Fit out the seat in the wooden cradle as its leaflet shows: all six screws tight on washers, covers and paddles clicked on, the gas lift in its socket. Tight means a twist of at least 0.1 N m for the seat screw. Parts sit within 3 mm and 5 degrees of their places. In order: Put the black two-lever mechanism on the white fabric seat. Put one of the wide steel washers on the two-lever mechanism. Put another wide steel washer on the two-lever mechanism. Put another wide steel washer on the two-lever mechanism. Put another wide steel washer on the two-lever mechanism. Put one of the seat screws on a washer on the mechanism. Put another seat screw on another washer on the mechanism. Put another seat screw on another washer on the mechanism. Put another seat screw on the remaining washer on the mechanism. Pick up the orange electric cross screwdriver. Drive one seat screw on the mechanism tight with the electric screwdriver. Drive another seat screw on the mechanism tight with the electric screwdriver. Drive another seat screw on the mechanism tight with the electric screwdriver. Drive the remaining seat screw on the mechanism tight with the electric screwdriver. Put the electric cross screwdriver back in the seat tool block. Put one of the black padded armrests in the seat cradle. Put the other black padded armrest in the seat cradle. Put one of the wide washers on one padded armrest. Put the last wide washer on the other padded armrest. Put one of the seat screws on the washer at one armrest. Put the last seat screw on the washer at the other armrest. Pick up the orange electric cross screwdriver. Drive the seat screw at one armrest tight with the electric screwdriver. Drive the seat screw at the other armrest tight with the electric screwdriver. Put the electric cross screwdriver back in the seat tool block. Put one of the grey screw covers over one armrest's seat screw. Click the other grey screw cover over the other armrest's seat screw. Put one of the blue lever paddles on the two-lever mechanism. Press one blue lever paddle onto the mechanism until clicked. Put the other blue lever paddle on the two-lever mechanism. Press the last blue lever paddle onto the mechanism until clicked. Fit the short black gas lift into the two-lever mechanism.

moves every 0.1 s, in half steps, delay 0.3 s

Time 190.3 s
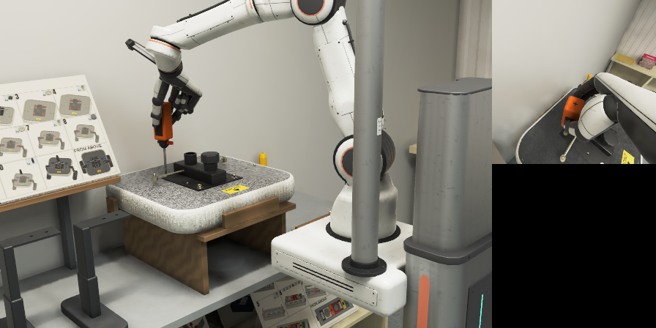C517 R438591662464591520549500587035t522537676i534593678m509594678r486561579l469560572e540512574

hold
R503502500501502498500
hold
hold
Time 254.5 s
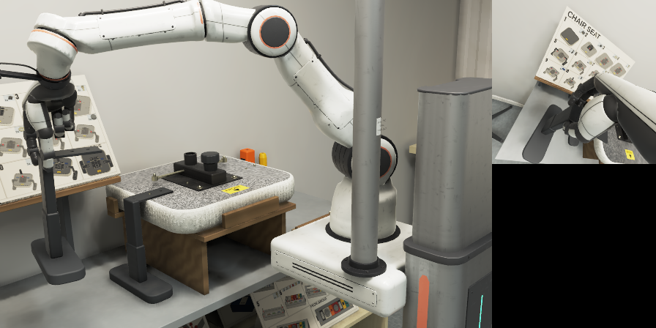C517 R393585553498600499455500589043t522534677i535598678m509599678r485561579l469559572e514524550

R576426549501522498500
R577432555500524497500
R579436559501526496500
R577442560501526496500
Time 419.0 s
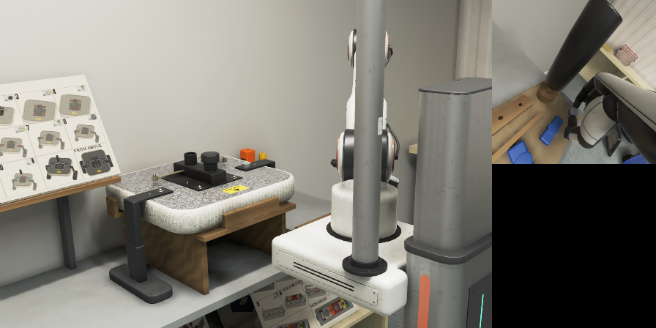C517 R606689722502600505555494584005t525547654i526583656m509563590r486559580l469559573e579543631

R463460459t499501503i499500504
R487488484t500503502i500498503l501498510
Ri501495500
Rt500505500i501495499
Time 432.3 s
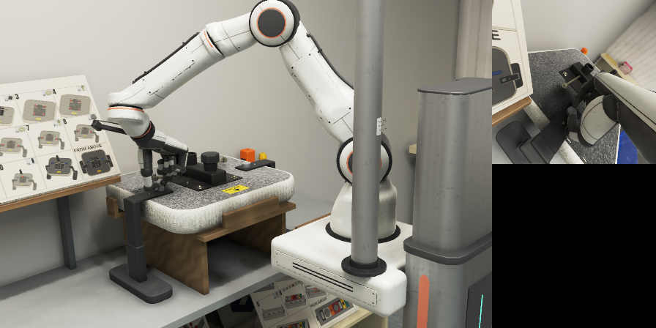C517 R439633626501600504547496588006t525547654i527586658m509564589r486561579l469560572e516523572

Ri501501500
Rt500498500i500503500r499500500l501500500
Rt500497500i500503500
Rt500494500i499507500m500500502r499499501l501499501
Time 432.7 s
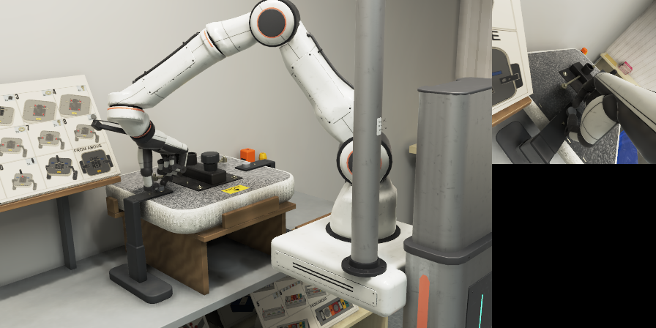C517 R439633626501600504547496588007t525547654i527586658m509564589r487561579l468560572e516523572

Rt499494500i498506499m500499508r500500505l501499502
Rm500499508r500498505l501498504
Rm500500509r500498509l501497508
Ri499500500m500500508r500498508l501498504
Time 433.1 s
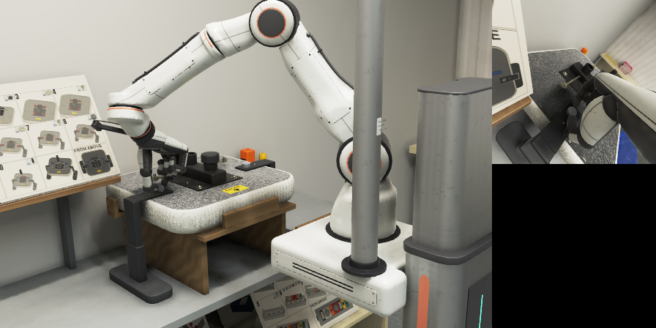C517 R439633626501600504547496588015t525541654i526593657m509563592r486560581l468559573e516523572

Rm500499507r500501505l501500502
Rr500500503l501500502
Rr500499502
Rr500499502
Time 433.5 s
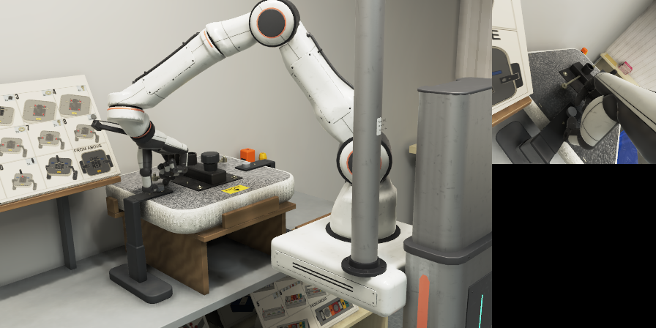C517 R439633626501600504547496588018t524539654i524594657m509562603r486558591l469556579e516523572

Rm500500501r500499502l500500503
hold
hold
R504488501l501499501
R504478501
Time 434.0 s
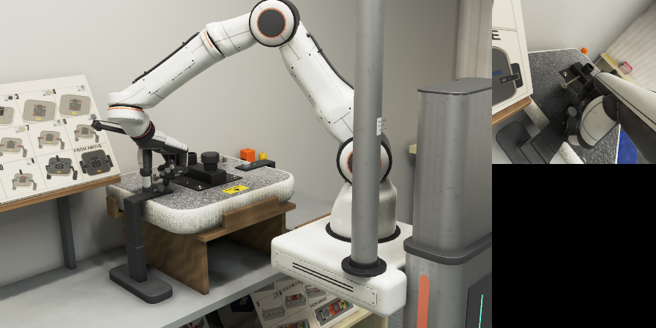C517 R439633626501600504547496588017t524539654i524594657m509562605r486558593l470556582e516523572

R504480501
hold
hold
R504502498t500502501i500497500
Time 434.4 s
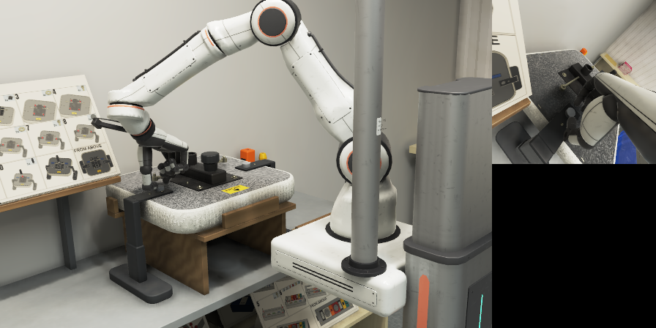C517 R439630626501600504547496588017t524539654i524594657m509561605r486557594l470555584e518522572

R506502499t500505501i500495500
Rt500504500i500495500
R503498500t501503500i501494500
Rt500502500i501494500
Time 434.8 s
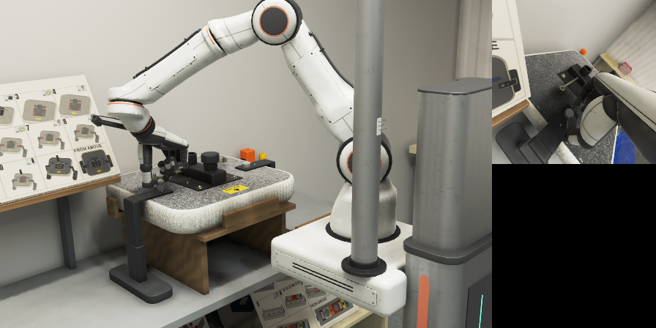C517 R439630626501600504547496588017t524540654i524594657m509561605r486557594l470555584e518522572

Ri501494500
Rt500502500i501494500
Rt500503500i500494500
Rt500504500i500494500
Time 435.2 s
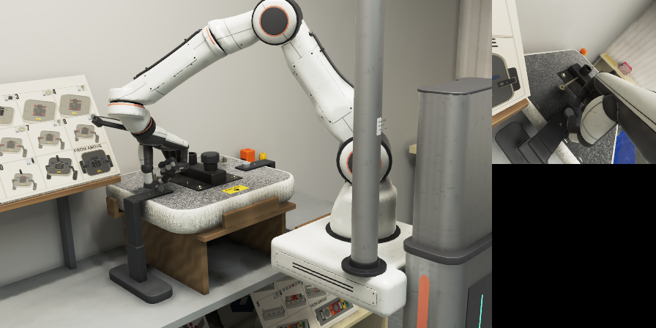C517 R439631626501600504547496588008t525544655i525587657m509561605r486557594l470555584e518522572

R503500500t500504500i501494500
R503506500t500505499i501494499
R503512500t500505499
R504514501t500504500
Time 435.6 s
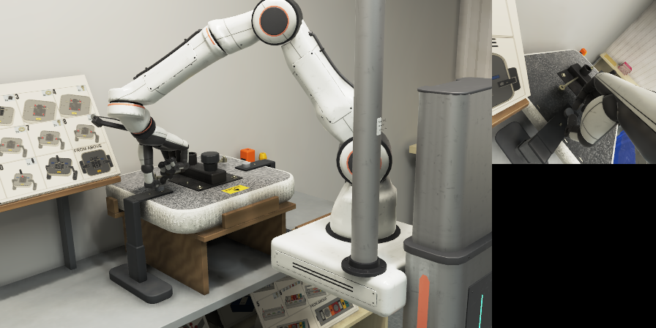C517 R439631626501600504547496588001t524548655i526579657m509561605r486557594l470555584e518522572

R504518501t500504501
R504524501
R506530499500500497500t501502502
hold
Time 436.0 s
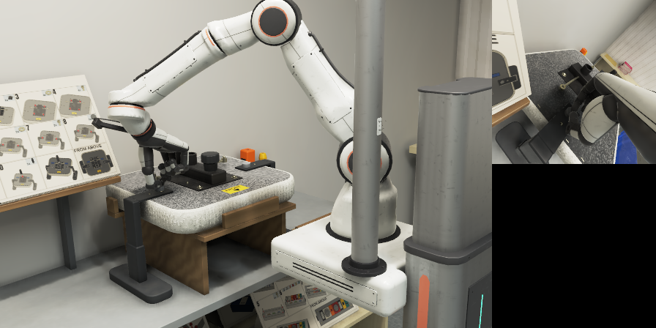C517 R439632626501600505547495588000t524554653i527574655m509561605r486557594l470555584e517522572

R507526500t501501502
R506508502
R506490502
R506486502t501502502
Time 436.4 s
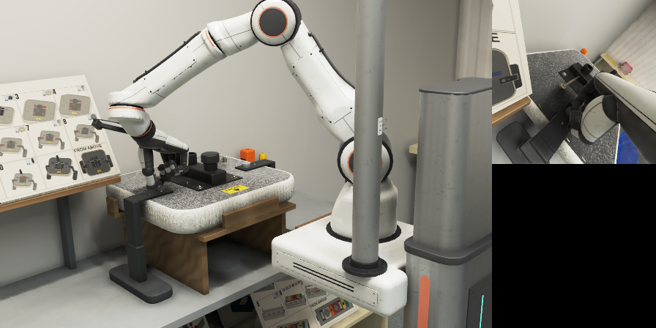C517 R439632625500600505547495588000t524556652i527574654m509561605r486557594l470555584e517523572

Rt501504501
Rt501502499i500497499m500500499r500500499
Rt501505497i501494497m500500496r500500496l500501497
Rt501507496i501491496m500499495l501501496
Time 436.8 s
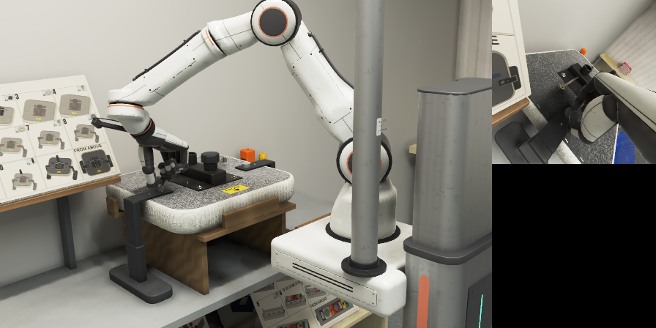C517 R439631626502600505547495588000t524556655i527575657m509561605r486557594l470555584e518522572

Rm500500495r500500496
R501498498i501493496m500500495r500500496l501501496
Rm500500495r500500496
Rt501503498i501498498m500500496r500501496l500501497
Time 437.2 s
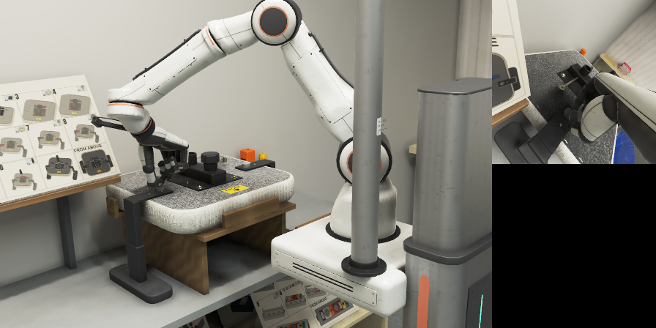C517 R439631626502600505547495588000t524557654i527573656m509561602r486557591l470556582e517522572

Rt500501499i500500499m500500496r500501496l500501497
Rm500501497
R503500500t500501499m499501500r499502499l500500499
R503508500l500500501
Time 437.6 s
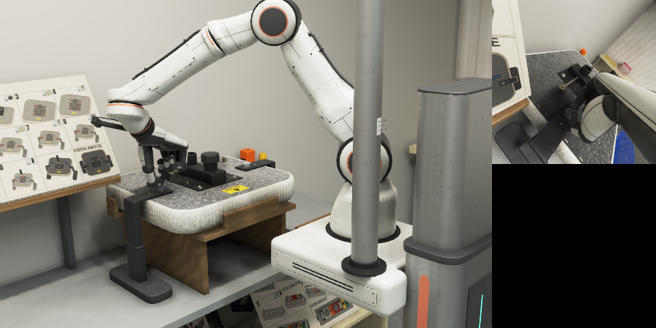C517 R439631625502600505547495588000t524557654i527573656m510561596r486557586l470557578e517522572

R503516500t501501499m500500502r499501501
R503518500m500500502r500500501l501499502
R503524500t501504499i501496499
R503532500t502507498i502493498m500501499r500500499l501500499
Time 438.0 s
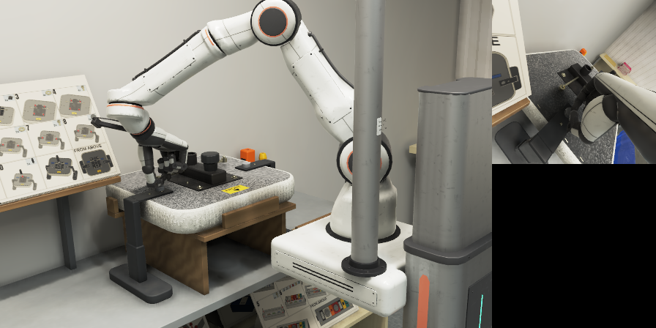C517 R439631625502600505547495588000t524556654i527574656m509562594r486559584l469558576e517523572

R504538501m500501497r500501497l500501497
Rm500500496r500501496
R503532502i500494499m500500496r500501496l500501497
R505510503
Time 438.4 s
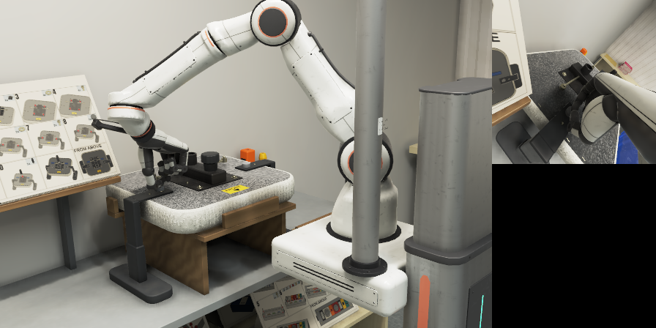C517 R439632625501600505547495588000t523557652i528574654m509562595r486559585l470557577e517523572

R506488502t502507500m500501498r499502498l500501498
R506486502i500494499
Rm500501499
R503496500
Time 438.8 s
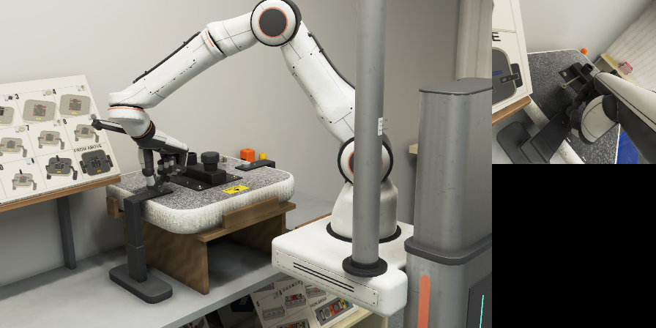C517 R439632625501600505547495588000t523557652i528573655m509563590r486560580l469559573e517523572

hold
hold
hold
R498498506t502505498i501496497m500500501r500500501l500500501
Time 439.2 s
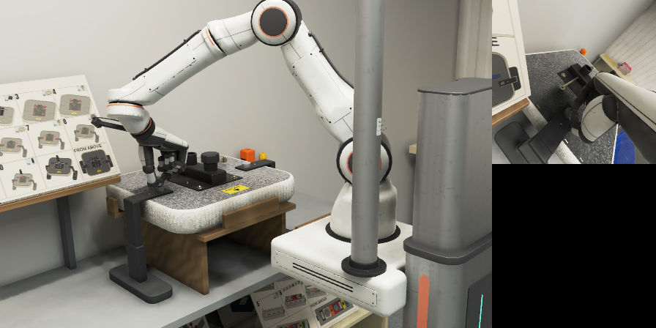C517 R439631626502600505547495588000t523558654i527573657m509564589r485561580l469559572e517522572

R496498509t501495500i499506499m500500503r501498506l501499502
R497498508t501484503i498518500m500499508r501495508l501498506
Rt501481501i498520500m500498509r500498506l501497510
Rt500486500i498515501
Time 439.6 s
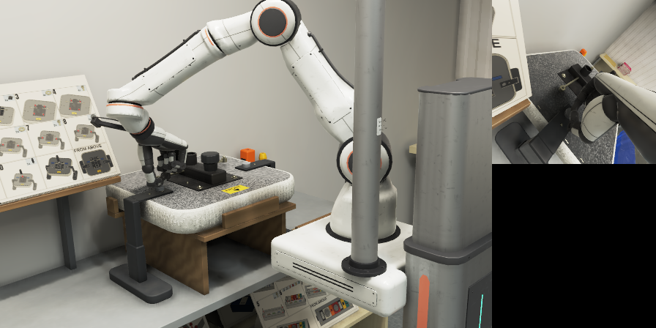C517 R438631627502600505547495588000t524557654i527575656m509564590r486560582l468559573e517523572

Rt500494499i499506500m500500508r500500503l501499505
Rm500500507r500500503l501500502
Rr500500503l501500502
Rt500501500i500499500r500500503
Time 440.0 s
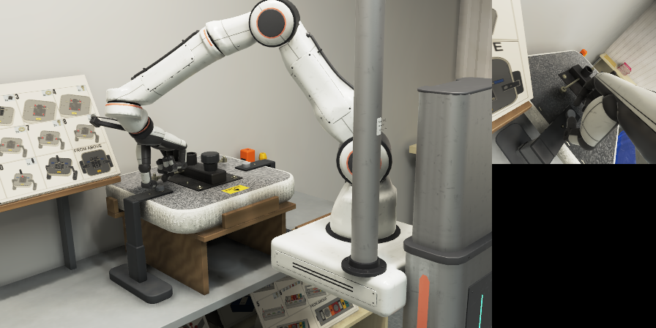C517 R438631627502600505547495588017t524539655i524594656m509562599r486558588l469556582e516523573

Rr500500503
Rr500499502
hold
hold
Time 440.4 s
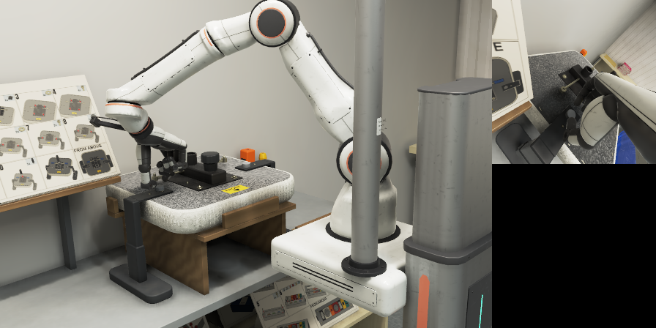C517 R438631627502600505547495588017t524539655i524594656m509562605r486558593l470556585e516523573

R503504500
R503512500
R503516500
R503514500
R503508500
hold
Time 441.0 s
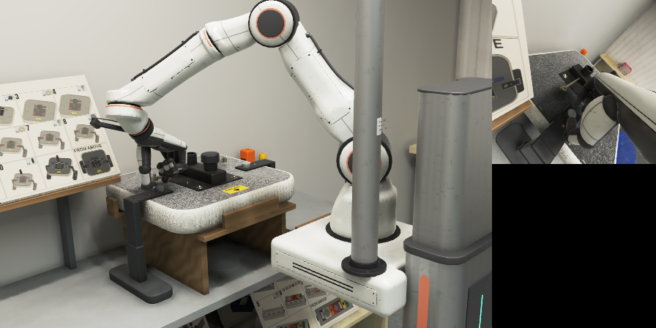C517 R438632627502600505547495588017t524539655i524594656m509562605r486557593l470556585e516523573

hold
Rt500502500i500497500
Rt500504500i501495500
Rt500504500
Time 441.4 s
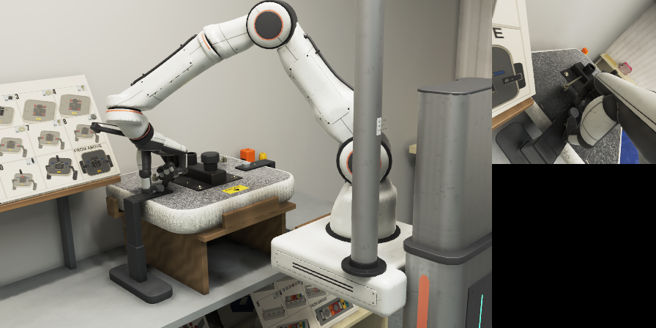C517 R438634627502600505547495588017t524539655i524594656m509562605r486557593l470556585e515524573

Rt500503500i501495500
Rt500502500i500495500
Rt500502500i500495500
Rt500499499i500499499
Rt500502498i500497498m500500497r500501498l500500498
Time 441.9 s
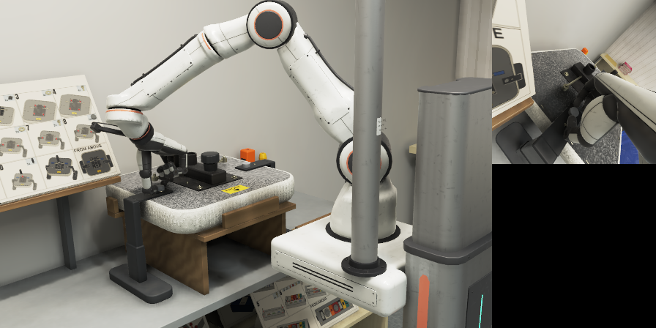C517 R438634627502600505547495588010t524543655i525588657m509562605r486557593l470556585e515524573

Rt500505497i501495497m500499495r500500496l501500496
Rt501506498r500500496
Rt501508498i501493498m500500495r500500496l501501496
Rm500500495r500500496l501501496
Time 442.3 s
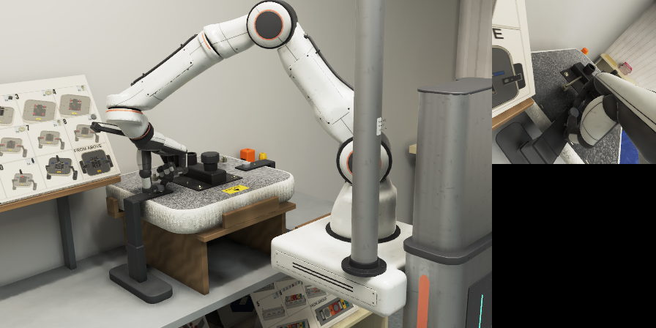C517 R438634627502600505547495588010t524543654i525587656m509562605r486557593l470556584e515524573

Rr500501496
Ri501493497m500500496r500501496l500501497
Rm500500496r499501496l500501497
hold
